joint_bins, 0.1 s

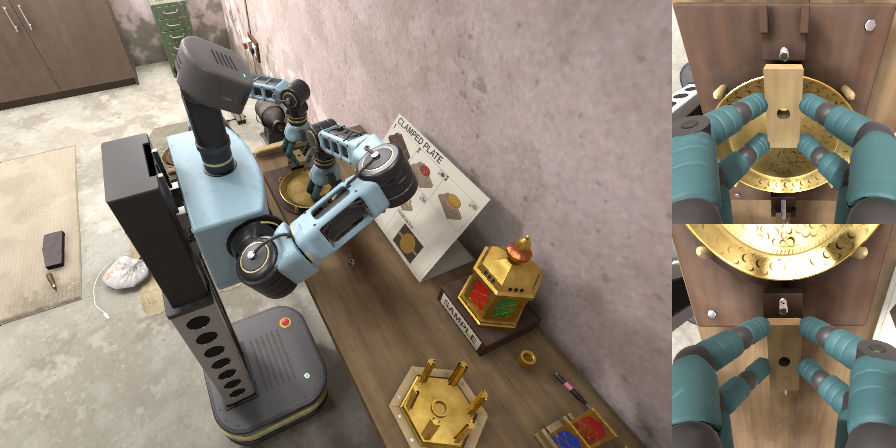R joints 116 1 -105 105 112 -71 96, 323 78 128, 2 0 -100, 100 0 2, 20, tips 19 -17 130, 19 19 131, -19 18 131, -19 -18 130. L joints 112 88 -107 138 -86 93 50, 326 295 127, -1 0 -100, 100 -1 -1, 20, tips 19 18 130, 19 -19 130, -19 -18 131, -19 18 130. Torso joints 637. Base. Camera 10 -657 896, 28 61 -74, 91 -42 0

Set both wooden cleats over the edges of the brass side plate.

128 127 128 127 128 128 128 11 128 128 128 128 128 128 128 128 128 128 128 128 128 129 128 128 127 128 126 12 128 128 128 128 128 128 128 128 128 128 128 128 128 128 128 128
